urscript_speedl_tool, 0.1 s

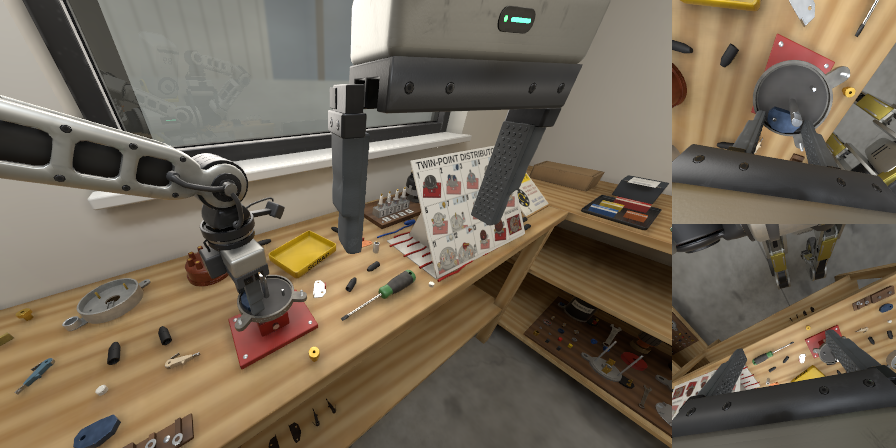R 67 82 146, 0 100 0, -95 0 -31, 110. L -152 309 273, 1 100 0, 67 -1 -74, 51. Base. Head -18 31. Camera 413, 0 51 86, 100 0 0

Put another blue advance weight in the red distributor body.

speedl(in_tool([0.000, 0.000, 0.000, 0.00, 0.00, 0.00]), a=5) # right
rq_move(0) # right
speedl(in_tool([-0.048, -0.007, -0.118, 0.00, 0.00, 0.26]), a=5) # left
rq_move(125) # left
set_base([0.000, 0.000, 0.00])
set_head([0.00, 0.00])
